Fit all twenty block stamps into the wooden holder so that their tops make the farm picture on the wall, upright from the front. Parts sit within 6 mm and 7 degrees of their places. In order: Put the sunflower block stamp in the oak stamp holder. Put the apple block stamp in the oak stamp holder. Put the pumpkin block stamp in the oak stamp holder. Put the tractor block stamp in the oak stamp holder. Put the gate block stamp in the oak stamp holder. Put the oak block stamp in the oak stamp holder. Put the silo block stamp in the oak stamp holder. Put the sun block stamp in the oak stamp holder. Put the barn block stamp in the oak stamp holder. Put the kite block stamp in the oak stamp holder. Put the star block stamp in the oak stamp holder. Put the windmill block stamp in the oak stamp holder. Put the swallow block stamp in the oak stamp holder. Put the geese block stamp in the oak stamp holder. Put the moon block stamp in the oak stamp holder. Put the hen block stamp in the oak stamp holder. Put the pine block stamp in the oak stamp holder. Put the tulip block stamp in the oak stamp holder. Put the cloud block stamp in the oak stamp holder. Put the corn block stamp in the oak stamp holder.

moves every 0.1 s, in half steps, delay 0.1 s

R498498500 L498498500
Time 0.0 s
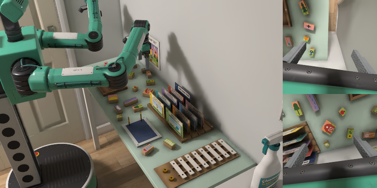C535 R494701610499600499468500595110e463665525 L416691729500600501468500595110e422676645

B501497499
B503489496
B505478493
B507467490
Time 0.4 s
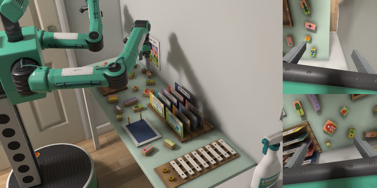C535 R496701607499600499468501595110e464665523 L418692727501600500469500595110e424676643

B509457486
B511449483
B513443481
B514439480
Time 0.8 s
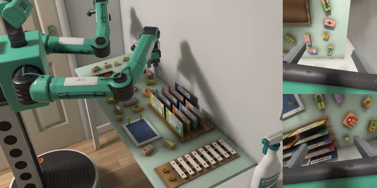C535 R507701581499600499473500596110e470666501 L435691704500600501473500596110e435676623

B514437479
B513436479
B513437479
B513440480
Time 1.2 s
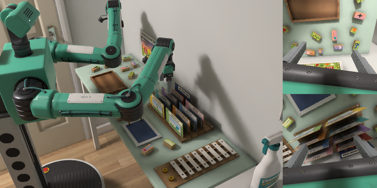C535 R521702545499600500479500598110e479665469 L457691673500600501479500598110e452676593

B512446482
B510453485
B509461487
B507471490
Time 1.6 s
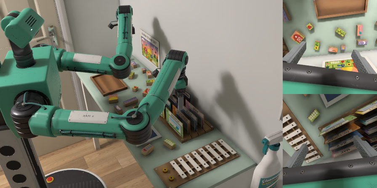C535 R531702515499600500484500599110e485665439 L474691645500600501484499599110e465676564

B504482494
hold
hold
hold
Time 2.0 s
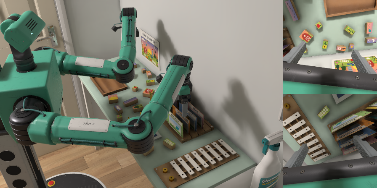C535 R533702506499600500485500599110e487665429 L478691637500600501486499599110e469676554

hold
hold
hold
hold
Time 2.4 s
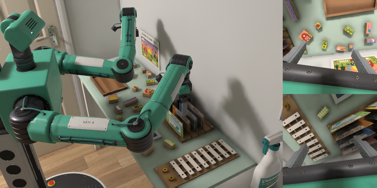C535 R533702507499600500485500599110e487665429 L478691638500600501486499599110e469676554

hold
E502500
E518498
E547494
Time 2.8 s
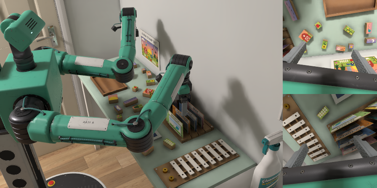C535 R533701507499600500485500599110e487665429 L478691638500600501486500599110e469676554

E581489
E608485
E619484
E611485
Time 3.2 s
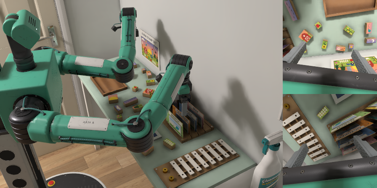C535 R533701507499600500485500599110e487665429 L478691638500600501486500599110e469676554

E585489
E550494
hold
hold
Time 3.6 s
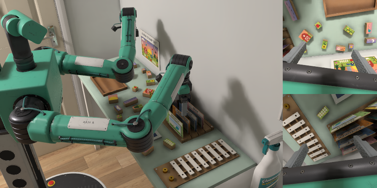C535 R533701507499600500485500599110e487665429 L478691638500600501486500599110e469676554

hold
hold
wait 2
L507492526510508488500e501480498
L518486557523514475500e503468503
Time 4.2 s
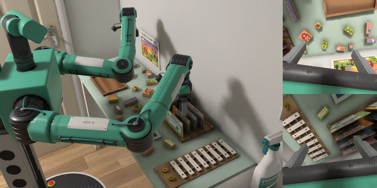C535 R533701507499600500485500599110e487665429 L478691638500600501486500599110e469676554

L524472580535520464500
L525460594542524459500e505510535
L524444599546526458500
L521436596549524460500
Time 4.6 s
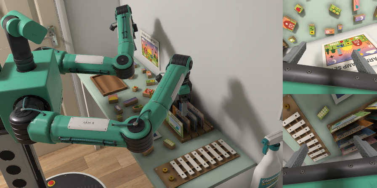C535 R533701507499600500485500599110e487665429 L483686654525594521497479598110e470672558

L515426588551522461500
L509418580548518465500
L503426562542514472500
L500442544532510480500
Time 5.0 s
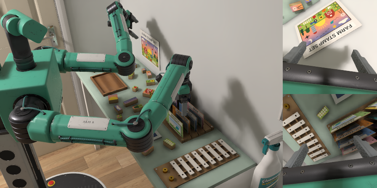C535 R533702507499600500485500599110e487665429 L487671673554571545502446584110e471673566

L498468522517504489500
L498488506
L498498499501500498500
hold
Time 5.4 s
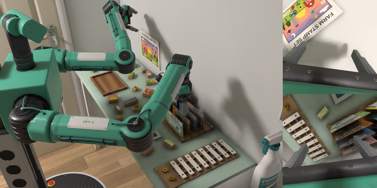C535 R533701507499600500485500599110e487665429 L487663679562559552500434575110e471673570

hold
L497498500e497536519
Le491578542
Le483596561
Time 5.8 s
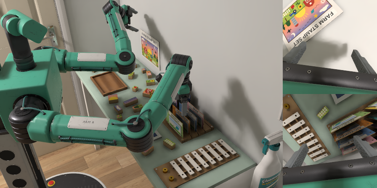C535 R533701507499600500485500599110e487665429 L487663679563558552500434575110e471676571

L499498502e476594566
L496498502e469588571
Le463580576
Le457576576
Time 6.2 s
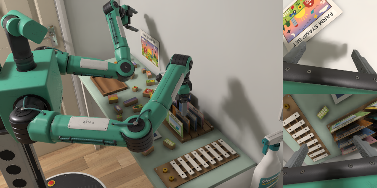C535 R533701507499600500485500599110e487665429 L487663679562559552500434575110e466695586

L497496500e453568578
Le449556580
Le445552579
L498496499500500497500e439544579
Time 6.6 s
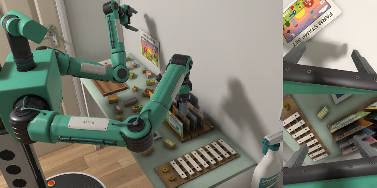C535 R533702507499600500485500599110e487666429 L487663679562559552500434575110e456710603

Le444534570
hold
hold
hold
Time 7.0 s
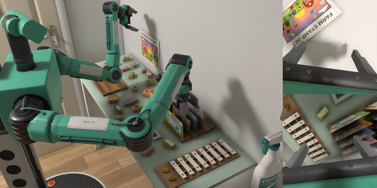C535 R533701507499600500485500599110e487666429 L487663679562559552500434575110e445717616

L497496497
hold
R496498486e498490490 L498494499503506500460
R493498458e489480460 L500490497508518496460
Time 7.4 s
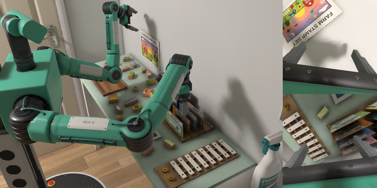C535 R533701507499600500485500599110e487666429 L487663679563558552500434575110e446717616

R492498425e483486436 L501484493512530492460e489506509
R488498402 L503482487515538489480e489504507
R487498390 L504482477513544487500e494502500
R487500385 L506490461509548489500e502502494
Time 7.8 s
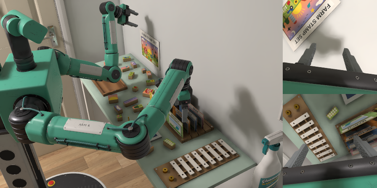C535 R532701493499600500485500599110e483663415 L488661678575551542511428568065e444717618

R490498384 L513496443502550494500
R488498386 L519502424496550499500e476514522
R488500386 L519506409489548504500e436528561
R487498388 L513512401484546510500e421524575
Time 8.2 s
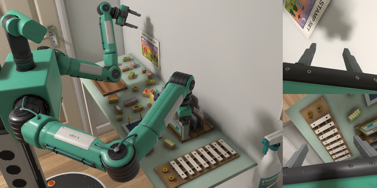C535 R530702468499600500485500599110e474664396 L491660666588546513531425559065e443718619

R487496388 L511512397484546516500e430506574
R488498386 L506514396488544524500e438488574
R488500396 L500516403493538533500e446468574
R490500416 L491518417499534538500e449448577
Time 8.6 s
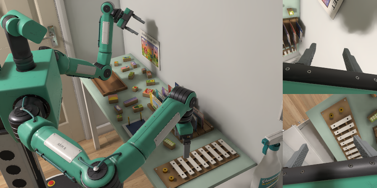C535 R527701443499600500485500599110e462665380 L494663644580557479558437551065e427720636

R492500444 L486520433505530541500e452430580
R496498476 L481518451509524542500e457416576
L480514465514520543500e462400570
R499498502 L478510476518518544500e467384561
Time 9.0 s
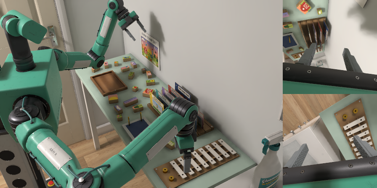C535 R526702430499600500485500599110e455665374 L491668629553578467584457533065e417706652

L477504486519516542500e470378551
L480500496520512538500e476384538
L483498504520508532500e485386524
L488500511521508531500e490390515
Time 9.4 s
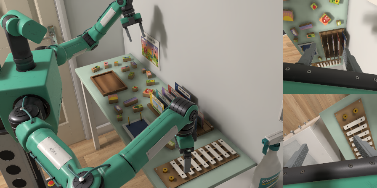C535 R526702431499600500485500599110e455665374 L487670625522594475597482517065e411681663

Re506502502 L492502516522508529500e493394505
L496510520522506526500e504408495
L514540527522504524500e511438491
L533574533520504517500e517468489
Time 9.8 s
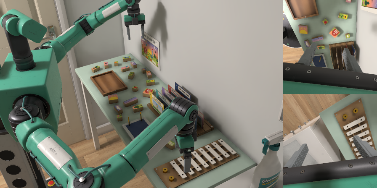C535 R526701431499600500485500599110e455665374 L485671629499600491599502510065e409658665

L544596529515504504500e518490491
L546608523507502495500
L543612518502500488500
L540616515499500486500
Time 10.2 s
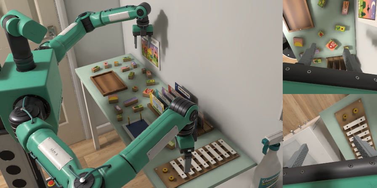C535 R526702431499600500485500599110e455666374 L494690635492600501599507509065e412656663

L534618513499500489500e502540501
L526620509499498492500e506544500
Re503494503 L517622504
L507618504
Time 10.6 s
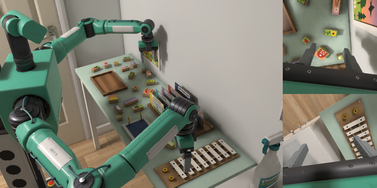C535 R526702431499600500485500599110e455666374 L502715638500600500600500509065e412665664

L500596503
L497568500500500500500
L498532499
L498508499
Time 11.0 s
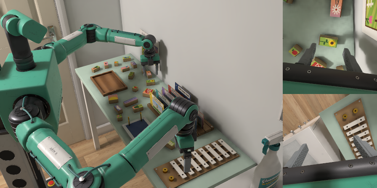C535 R526701431499600500485500599110e455665374 L503737639500600500600500509065e413672663

hold
hold
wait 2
R496498499 L497496497
R496496499
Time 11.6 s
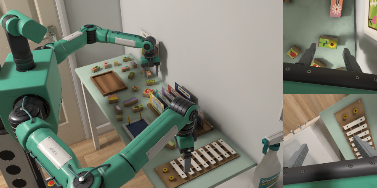C535 R526702431499600500485500599110e455665374 L503738638500600500600500509065e413673663

L498496499
R498498499
hold
hold
L494512498
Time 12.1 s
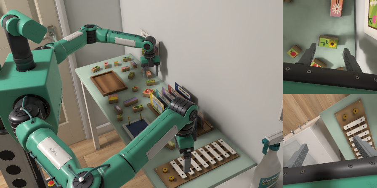C535 R526701431499600500485500599110e455665373 L503738638500600500600500509065e413673663

L491536495
L494546495
L497542497
L498528499
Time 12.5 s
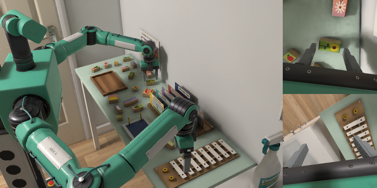C535 R526701431499600500485500599110e455665373 L502746637500600500600500509065e413675663

L497512500500500500482
L497502500
hold
hold
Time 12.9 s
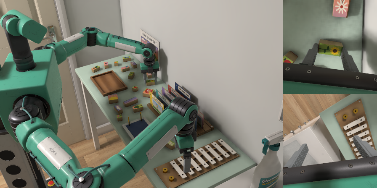C535 R525701430499600500485500599110e455665373 L502748637500600500600500509054e414676663

hold
L498478499
L498444499500500500490
L483430502500498500500
L458440504500496500500
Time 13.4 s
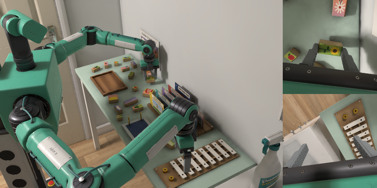C535 R526701431499600500485500599110e455665373 L502741637500600500600500510054e413675663

L425462508500492500500
L400480510500486500500
L383492512499484502500
L378498512499484502500
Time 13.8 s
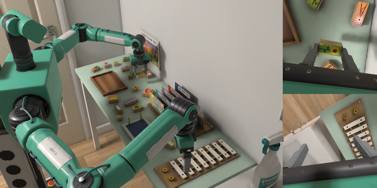C535 R525701431499600500485500599110e455665373 L485734639500600500598499517054e399672669

L378500512499484502500
L378500512500484500500
L378500512500484500500
L378498512499484502500
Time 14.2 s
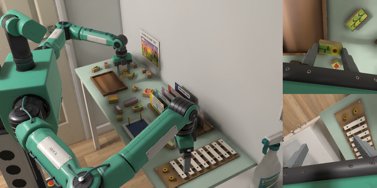C535 R526701431499600500485500599110e455665373 L458734642501600500596499529054e374669673

L378498512499484502500e384480489
L378500512500484503500e382482479
L393504510502486501500e397486474
L420510506500488500500e421488476
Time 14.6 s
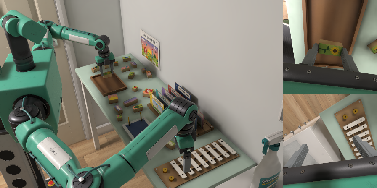C535 R525701431499600500485500599110e455665374 L432735645500600500591500541054e347664670

L451510503
L480504502
hold
hold
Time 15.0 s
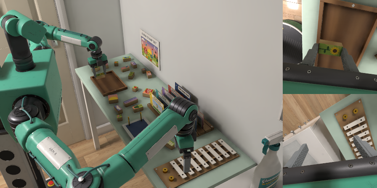C535 R526701431499600500485500599110e455665374 L423736645500600500590500544054e335662666

L498500499500498500500
L498510499
L500522497500498500500
L500526497
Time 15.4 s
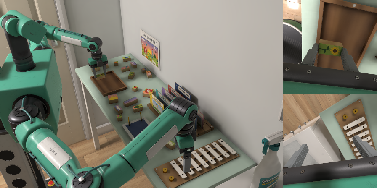C535 R525701431499600500485500599110e455665374 L423738645500600500589500545054e335662666

L498526499
L497526500
L498526499
L498520499
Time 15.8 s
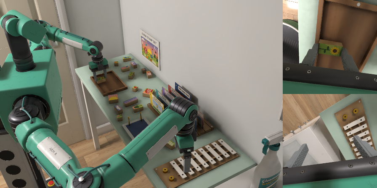C535 R525701431499600500485500599110e455665374 L423744645499600500589501545054e337662667

L496514499
L496506499
hold
hold
